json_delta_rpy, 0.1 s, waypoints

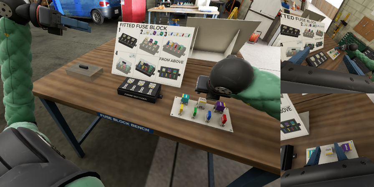R 608 46 88, 64 15 -75, 23 -97 0, 45. L 442 485 303, 67 -69 -28, -62 -73 29, 110. Camera 130 52 407, 65 42 -63, 55 -84 0

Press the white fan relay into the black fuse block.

{"right": {"position": {"x": -1.1, "y": 1.8, "z": -12.0}, "rotation": {"roll": 0.0, "pitch": 0.4, "yaw": -0.2}}, "left": {"position": {"x": -0.2, "y": -0.5, "z": 0.6}, "rotation": {"roll": 0.1, "pitch": -0.1, "yaw": 0.0}}}
